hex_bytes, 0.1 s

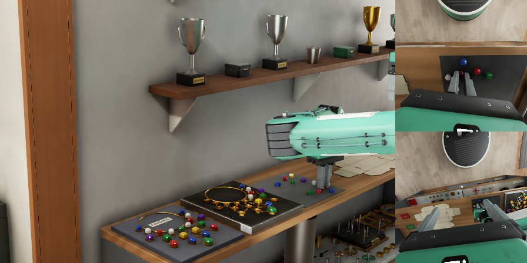R 588 359 1702, 0 100 0, -71 0 -71, 110. L 396 654 1749, 0 100 0, -83 0 -56, 12. Camera 671, 1 27 96, 100 -2 0

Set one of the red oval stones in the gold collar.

80080080080080080000080182879A800800800FFF
